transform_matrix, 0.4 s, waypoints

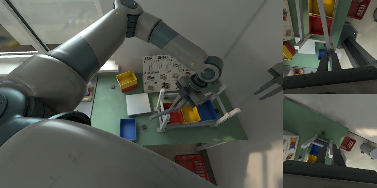R 665 -360 347, 0 0 -100, -71 -71 0, 22. L 421 -2 317, -21 18 -96, -64 -77 0, 12. Base. Head 27 58. Camera 119 29 865, 47 24 -85, 45 -89 0
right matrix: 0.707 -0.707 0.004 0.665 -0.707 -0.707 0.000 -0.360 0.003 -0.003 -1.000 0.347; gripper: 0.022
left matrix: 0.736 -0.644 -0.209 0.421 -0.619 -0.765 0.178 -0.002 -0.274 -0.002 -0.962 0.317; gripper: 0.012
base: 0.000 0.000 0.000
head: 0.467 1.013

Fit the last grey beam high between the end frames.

right matrix: 0.707 -0.707 0.004 0.665 -0.707 -0.707 0.001 -0.360 0.002 -0.003 -1.000 0.347
left matrix: 0.510 -0.850 -0.134 0.466 -0.819 -0.527 0.227 -0.112 -0.263 -0.006 -0.965 0.304; gripper: 0.000
